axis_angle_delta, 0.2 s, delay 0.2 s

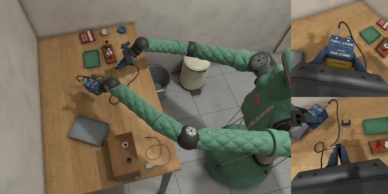R 926 -401 144, 69 18 -70, 25 -97 0, 11. L 1088 -269 135, 57 -46 -68, -63 -77 0, 70. Camera 882 631 1457, -6 -51 -86, -99 10 1

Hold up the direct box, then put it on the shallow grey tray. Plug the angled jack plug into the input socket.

right position: 4.0 1.3 9.1; rotation: 0.00 0.03 1.00 9.5; gripper: 0.0
left position: -4.5 1.5 8.5; rotation: -0.07 -0.07 -0.99 4.2; gripper: 6.0
